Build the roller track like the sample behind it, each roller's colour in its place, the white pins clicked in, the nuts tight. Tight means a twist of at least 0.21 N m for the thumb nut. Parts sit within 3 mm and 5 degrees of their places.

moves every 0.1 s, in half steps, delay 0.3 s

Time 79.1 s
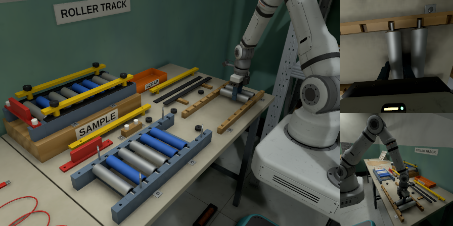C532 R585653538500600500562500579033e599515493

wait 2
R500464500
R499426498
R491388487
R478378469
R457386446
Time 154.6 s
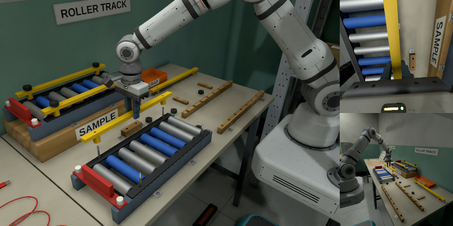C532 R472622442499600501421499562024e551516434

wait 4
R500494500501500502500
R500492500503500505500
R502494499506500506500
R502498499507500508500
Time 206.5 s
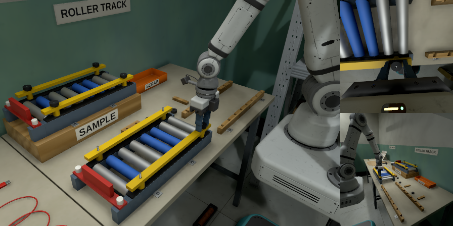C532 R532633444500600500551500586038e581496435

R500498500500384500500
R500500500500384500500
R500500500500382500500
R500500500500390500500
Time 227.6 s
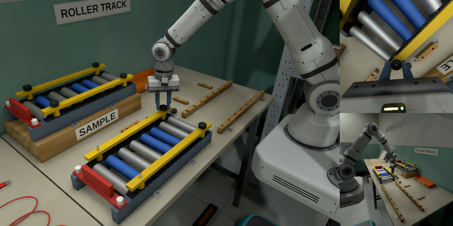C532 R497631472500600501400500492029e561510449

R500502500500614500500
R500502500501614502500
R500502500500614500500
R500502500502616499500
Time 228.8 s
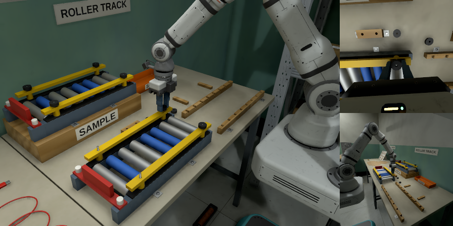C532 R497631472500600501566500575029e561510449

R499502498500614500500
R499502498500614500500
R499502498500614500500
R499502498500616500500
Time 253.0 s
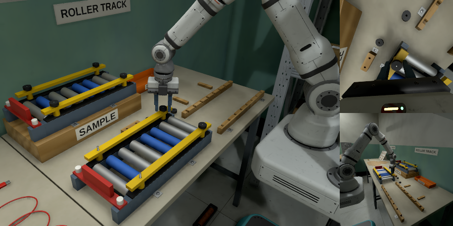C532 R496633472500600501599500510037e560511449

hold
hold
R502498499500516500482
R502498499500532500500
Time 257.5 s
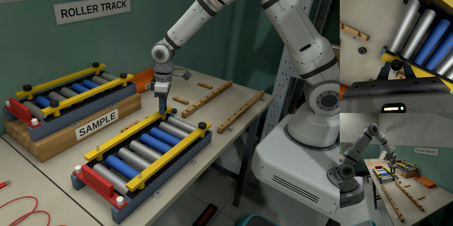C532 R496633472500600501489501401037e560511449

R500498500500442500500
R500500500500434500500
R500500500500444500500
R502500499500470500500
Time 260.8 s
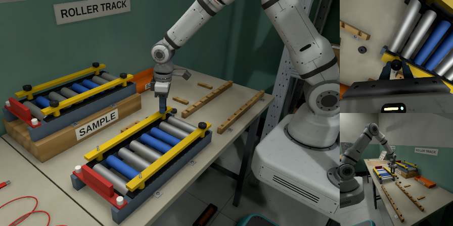C532 R496633472501600501491501400034e560511449

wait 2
R502474504500490500500
R502452508500478500500
R506454519500456500500
R509478529500434500500
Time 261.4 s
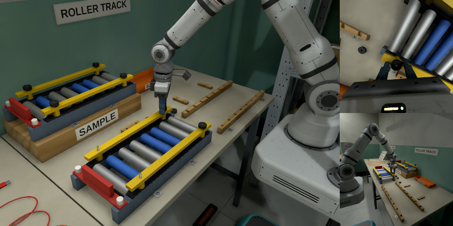C532 R496633472501600500490501400040e560511449

R509496534500422500500
R510500535500420500500
R512500534500420500500
R512500534500418500500
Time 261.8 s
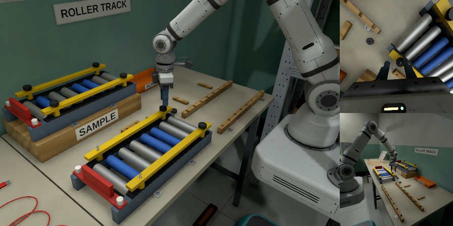C532 R498626476500600501525501403040e564508450

R511500533500418500500
R511500533500418500500
R510500535500420500500
R510500535499420498500
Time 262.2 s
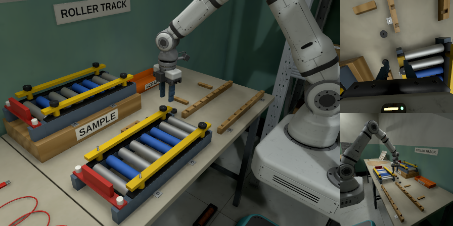C532 R500626483500600501573501432040e565508453

R512500534499420498500
R511500533500418500500
R509500534500418500500
R509500534500420500500
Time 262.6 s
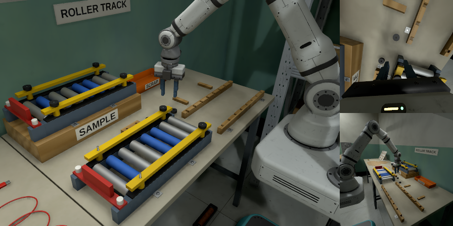C532 R503626490501600501598500481040e566508456

R510500535500420500500
R512500534500420500500
R511508533500420500500
R510520531500424500500
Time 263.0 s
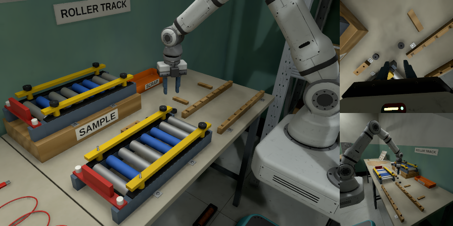C532 R505626497500600501593499536040e566509459

R507540526500440500500
R505556518500458500500
R503554510500476500500
R502538504
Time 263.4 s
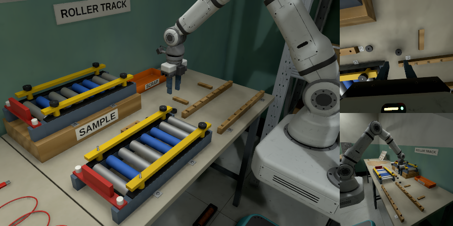C532 R507629503500600501561499579040e567510463

R503518501
R502506499
hold
hold
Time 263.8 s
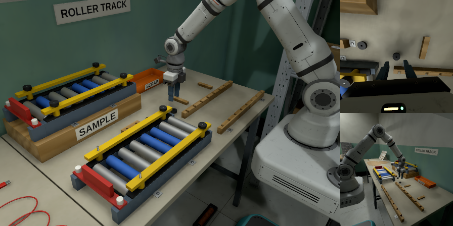C532 R508638505500600500549500587040e563515467

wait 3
R500526500
R500554500
R502570499
R502566499501502502500
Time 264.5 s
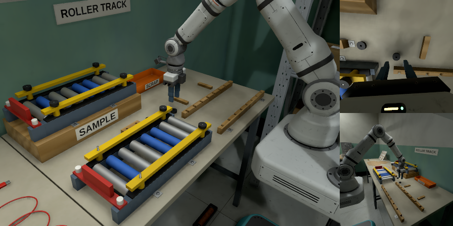C532 R508638505500600500549499587040e563515467

R502550499
R502534499
R500516500
hold
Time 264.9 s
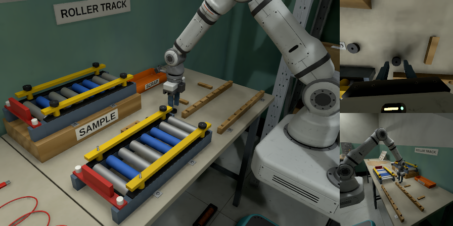C532 R508650505500600501549500587040e558521470

hold
hold
R500500500500500500479
hold
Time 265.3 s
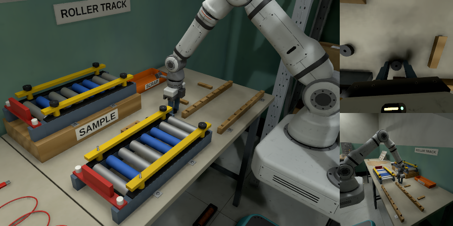C532 R508655505499600501550500587040e556524472

hold
hold
hold
hold
hold
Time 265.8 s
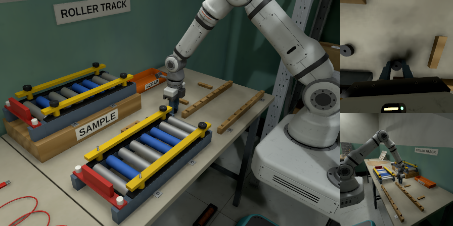C532 R508655505499600501550500587028e556524472

hold
R499464498
R498428496500496500500
R492392486500484500500
R484384470500470500500
R468394449500448500500
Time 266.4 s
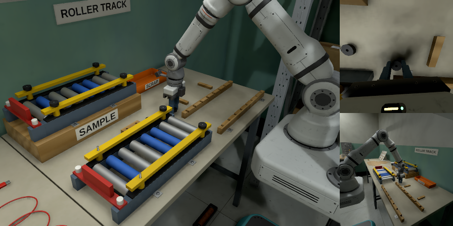C532 R508651505499600501550500587028e557523471

R461416433499430498500
R454446425499420498500
R453468423500416500500
R452486421500416500500
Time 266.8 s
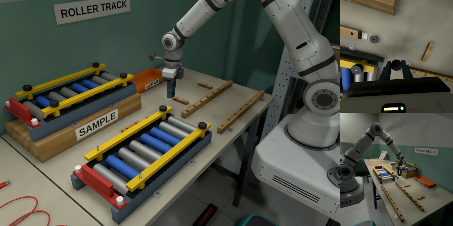C532 R503629498499600501525499597028e564512462

R452494421500418500500
R452498421500418500500
R455500422500416500500
R455500422500416500500
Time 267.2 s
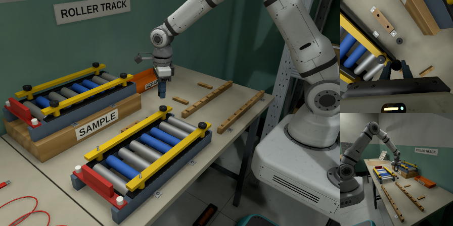C532 R493623482500600501467499595028e563510453

R452500421500418500500
R452500421498418501500
R455500422497416499500
R455500422500416500500
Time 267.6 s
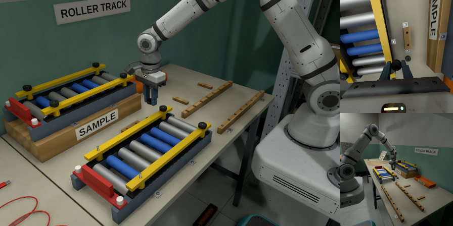C532 R484623467500600501421499561028e558512447

R452500421500418500500
R452500421500418500500
R453500423498416501500
R453500423498416501500
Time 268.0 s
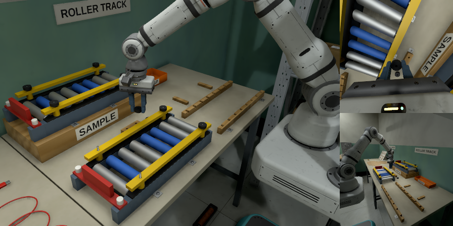C532 R474623451500600501400500507028e552515440

R454500420500418500500
R454498420500418500500
R455500422500416500500
R454500425498418501500
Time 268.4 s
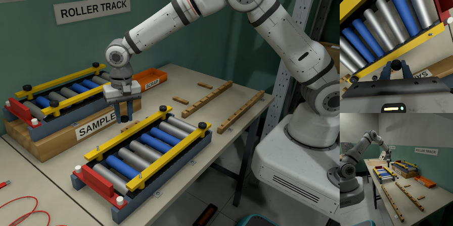C532 R464623436500600501413500451028e546520433

R456500428498422501500
R460502435498432501500
R468506447500444500500
R482516467500464500500
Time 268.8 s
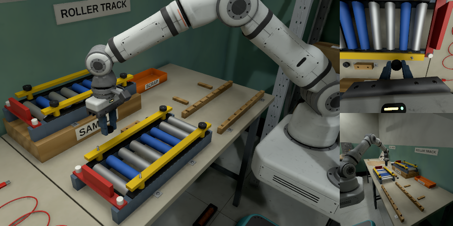C532 R454623420500600501453501412028e540528425

R491520484500482500500
R498516496
hold
hold
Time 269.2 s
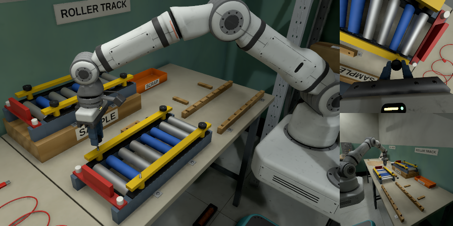C532 R448625411500600501486501401028e535535420

hold
hold
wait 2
R500500500
R500504500
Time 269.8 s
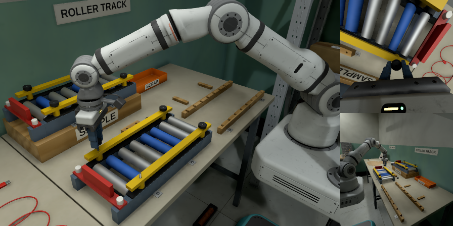C532 R448627411500600501487501401028e534536419

R500506500
R500508500
R500508500
R501510502
R501510502
R500514500
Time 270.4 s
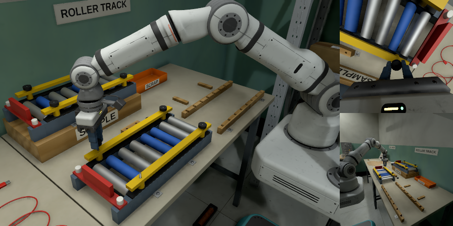C532 R448628411500600501487501401028e534537419

R500512500
R500508500498500501500
R500506500
hold
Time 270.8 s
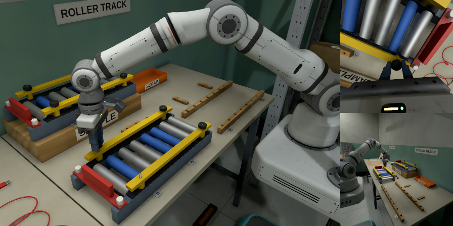C532 R448630411500600501487501401028e534538419

hold
R498502501500528500500
R498502501500560500500
R498502501500590500500
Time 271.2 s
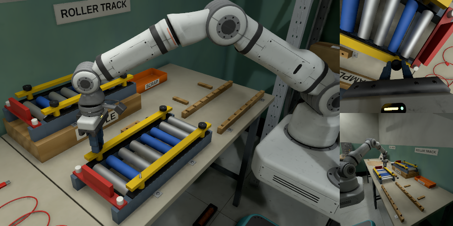C532 R448631411500600500487500401028e533538419

R498502501500604500500
R498502501500612500500
R498502501500614500500
R499502503500616500500
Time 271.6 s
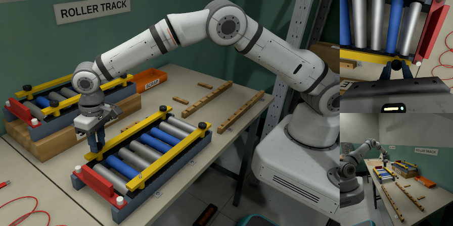C532 R448631411500600500454500411028e533538419

R501502502502616499500
R501502502502614499500
R501502502500614500500
R501502502499614498500
